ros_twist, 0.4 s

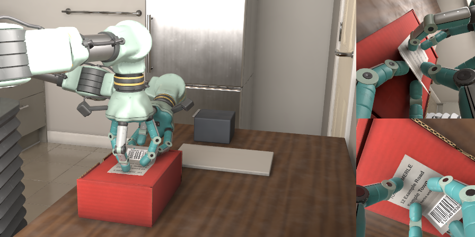R 538 -165 875, 1 1 -100, 25 97 1, 37, tips 0 -27 147, 23 13 147, -23 13 146. L 558 -96 883, -24 -91 -34, -9 -33 94, 21, tips 0 17 147, 17 -9 147, -17 -9 146. Base. Camera 629 -1086 1205, 0 97 -25, 100 0 2

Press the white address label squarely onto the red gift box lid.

right_twist: {linear: {x: 0.000, y: 0.000, z: 0.000}, angular: {x: 0.00, y: 0.00, z: 0.00}}
right_gripper: {position: 0.041}
right_thumb: {thumb_x: 0.000, thumb_y: 0.000, thumb_z: 0.000}
right_index: {index_x: 0.000, index_y: 0.000, index_z: 0.000}
right_middle: {middle_x: -0.002, middle_y: -0.001, middle_z: 0.001}
left_twist: {linear: {x: 0.017, y: 0.069, z: 0.014}, angular: {x: 0.00, y: 0.00, z: 0.00}}
left_gripper: {position: 0.018}
left_thumb: {thumb_x: 0.000, thumb_y: 0.000, thumb_z: 0.000}
left_index: {index_x: 0.000, index_y: 0.000, index_z: 0.000}
left_middle: {middle_x: 0.000, middle_y: 0.000, middle_z: 0.000}
cmd_vel: {linear: {x: 0.000, y: 0.000}, angular: {z: 0.000}}
